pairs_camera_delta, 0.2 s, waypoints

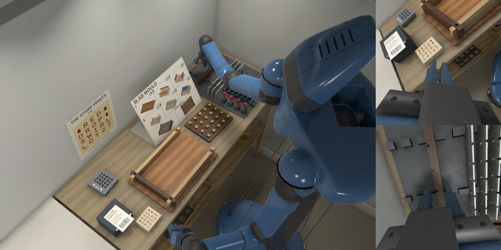R 122 -359 2166, 11 46 88, 81 47 -35, 30. L -65 434 1500, -44 -14 89, 87 16 46, 10. Base. Camera 1580, 2 -62 -79

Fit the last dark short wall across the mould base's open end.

R: position x=+0 y=+5 z=+6 | L: position x=+0 y=+5 z=+6
